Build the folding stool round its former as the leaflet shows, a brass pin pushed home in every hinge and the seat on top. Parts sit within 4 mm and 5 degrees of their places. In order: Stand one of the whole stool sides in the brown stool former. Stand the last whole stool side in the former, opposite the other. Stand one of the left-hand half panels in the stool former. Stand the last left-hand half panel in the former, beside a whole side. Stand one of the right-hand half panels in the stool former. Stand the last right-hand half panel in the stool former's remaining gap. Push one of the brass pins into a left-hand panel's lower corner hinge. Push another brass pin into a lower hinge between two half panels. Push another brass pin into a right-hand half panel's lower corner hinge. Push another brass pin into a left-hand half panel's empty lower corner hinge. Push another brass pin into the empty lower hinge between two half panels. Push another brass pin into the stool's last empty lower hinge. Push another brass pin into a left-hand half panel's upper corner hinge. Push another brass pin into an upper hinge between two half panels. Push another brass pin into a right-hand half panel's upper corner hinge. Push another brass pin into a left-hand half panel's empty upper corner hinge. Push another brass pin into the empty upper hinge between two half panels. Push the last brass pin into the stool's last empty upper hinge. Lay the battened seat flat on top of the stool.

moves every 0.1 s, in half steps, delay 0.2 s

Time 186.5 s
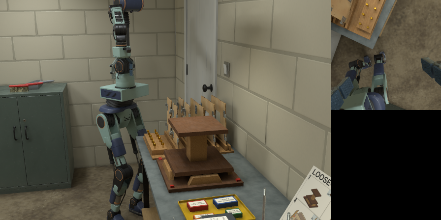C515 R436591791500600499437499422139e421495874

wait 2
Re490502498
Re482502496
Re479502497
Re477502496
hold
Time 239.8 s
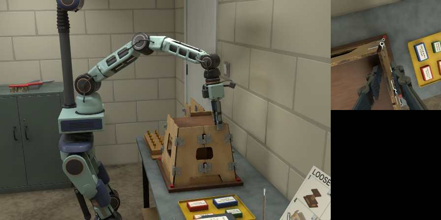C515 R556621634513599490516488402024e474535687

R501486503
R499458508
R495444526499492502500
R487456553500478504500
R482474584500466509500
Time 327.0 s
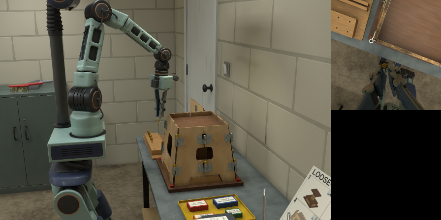C515 R493613669491600498577506436011e432498636

R560448396505464504500
R571458396506464501500
R580468400507464499500
R589482406510464493500
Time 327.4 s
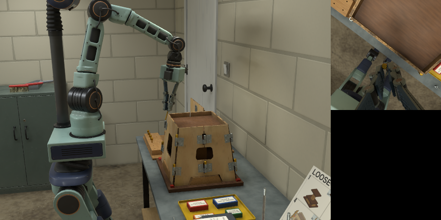C515 R503601649486599499589513457011e434497632

R596500414514460489500
R599530431523454484500
R597554452529450480500
R573564480525462483500e569532489
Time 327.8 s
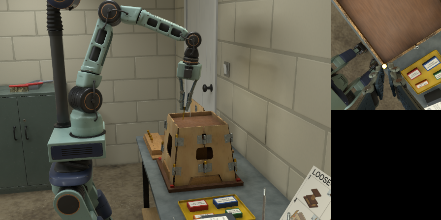C515 R522597628488599504598513485011e447501633

R542558504517476486500
R517536510509488491500
R506514507
R501502503
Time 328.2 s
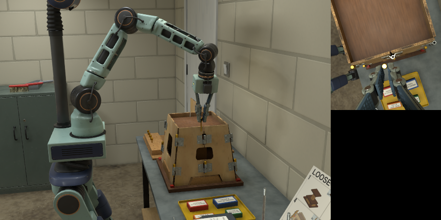C515 R537610622494598520599503515011e462508630

R499500502
R501500503
R507504510
R512506517499500502500
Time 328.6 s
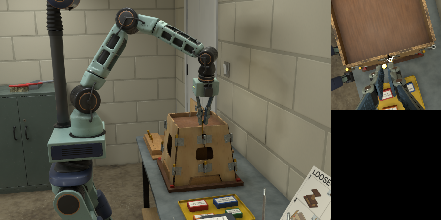C515 R538611623496598521599501516011e463508630

R514506517
R511506514499500502500
R506508507
R502508501
